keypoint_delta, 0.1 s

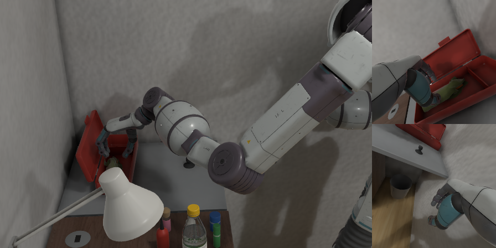R 267 1068 1717, 0 100 0, -92 0 40, 32, tips 21 32 153, 30 84 155, 6 84 154. L -275 943 1583, -22 98 0, 98 22 0, 43, tips 21 -26 153, 30 -90 155, 6 -90 155. Base. Camera 1043, -2 47 88, 100 4 0

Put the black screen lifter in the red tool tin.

R500500499505500499497500503t500499500i500501500m500500500 L500500481501499500501500498t500500500i500500500m500499500 B506497489
